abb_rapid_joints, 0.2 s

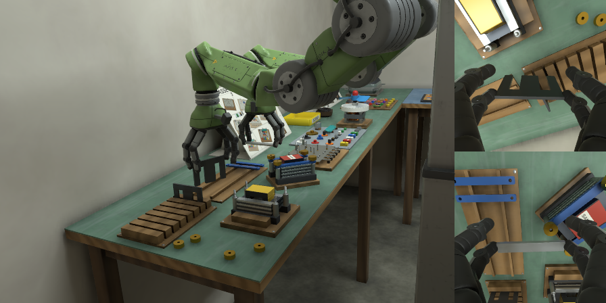R joints 3 -29 64 66 135 127 -49, 433 -217 129, 0 0 -100, -100 -1 0, 91, tips 18 -54 146, 18 53 146, -18 54 147, -18 -54 147. L joints -19 -27 67 64 47 -131 -50, 430 81 153, 1 0 -100, 44 90 1, 90, tips 18 53 146, 18 -53 147, -18 -54 146, -18 54 147. Torso joints 832. Base. Camera -119 898 464, 50 -82 -28, -86 -50 -7
T_ROB_R: MoveAbsJ [3.2,-28.9,64.3,66.3,135.0,126.8,-48.8], vmax, fine, tool0;
T_ROB_R: g_MoveTo 91.0;
T_ROB_R: Set_thumb [18.4,-53.8,146.3];
T_ROB_R: Set_index [18.4,53.2,146.4];
T_ROB_R: Set_middle [-18.4,54.4,146.6];
T_ROB_R: Set_ring [-18.4,-53.6,146.5];
T_ROB_L: MoveAbsJ [-18.7,-26.5,67.4,63.7,47.4,-131.1,-49.8], vmax, fine, tool0;
T_ROB_L: g_MoveTo 89.7;
T_ROB_L: Set_thumb [18.4,52.9,146.5];
T_ROB_L: Set_index [18.4,-52.8,146.9];
T_ROB_L: Set_middle [-18.4,-54.2,146.3];
T_ROB_L: Set_ring [-18.4,53.6,146.6];
Set_torso [831.7];
Set_base [0.0,0.0,0.0];

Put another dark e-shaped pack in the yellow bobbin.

T_ROB_R: MoveAbsJ [3.2,-28.9,64.2,66.3,135.1,126.6,-48.7], vmax, fine, tool0;
T_ROB_R: g_MoveTo 91.5;
T_ROB_R: Set_thumb [18.4,-53.6,146.3];
T_ROB_R: Set_index [18.4,53.5,146.4];
T_ROB_R: Set_middle [-18.4,46.2,146.7];
T_ROB_R: Set_ring [-18.4,-45.1,147.2];
T_ROB_L: MoveAbsJ [-23.4,-33.8,71.6,65.8,46.9,-129.7,-20.1], vmax, fine, tool0;
T_ROB_L: g_MoveTo 90.4;
T_ROB_L: Set_thumb [18.4,53.1,146.5];
T_ROB_L: Set_middle [-18.4,-45.0,147.0];
T_ROB_L: Set_ring [-18.4,44.7,147.2];
Set_base [0.2,0.0,0.0];
